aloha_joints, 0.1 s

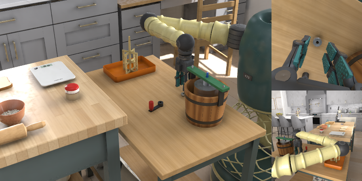R joints 96 51 98 134 101 96 -103, 510 -134 71, 0 0 -100, -12 99 0, 42. Torso joints 406. Camera 1530 1201 1010, -42 -76 -50, -87 50 -2
[1.673, 0.889, 1.702, 2.339, 1.764, 1.681, -1.793, 0.37, 0.406]

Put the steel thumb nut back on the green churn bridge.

[1.663, 0.892, 1.693, 2.345, 1.749, 1.673, -1.792, 0.37, 0.406]
